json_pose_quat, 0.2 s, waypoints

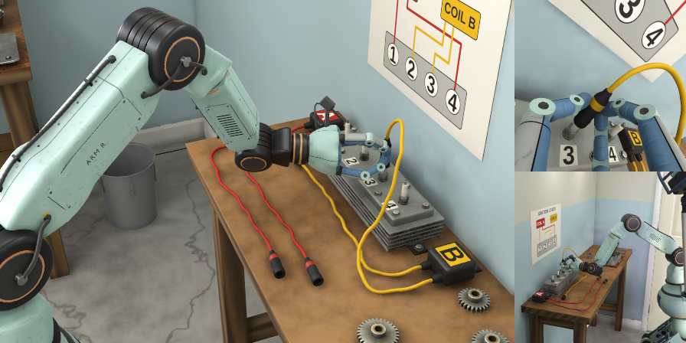R 671 108 134, 91 -41 -7, -40 -91 13, 9, tips 0 -21 145, 3 7 140, -7 6 140. Base. Camera 31 -821 859, 31 76 -57, 92 -40 -3
{"arm": {"position": [0.671, 0.108, 0.134], "rotation": [0.186, 0.723, -0.106, 0.656], "gripper": 0.009, "thumb": [0.000, -0.021, 0.145], "index": [0.003, 0.007, 0.140], "middle": [-0.007, 0.006, 0.140]}, "base": [0.000, 0.000, 0.000]}

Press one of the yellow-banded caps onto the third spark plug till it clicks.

{"arm": {"position": [0.672, 0.107, 0.120], "rotation": [0.186, 0.725, -0.106, 0.655], "gripper": 0.030, "thumb": [0.002, 0.020, 0.111], "index": [-0.025, -0.020, 0.097], "middle": [0.008, -0.015, 0.127]}}
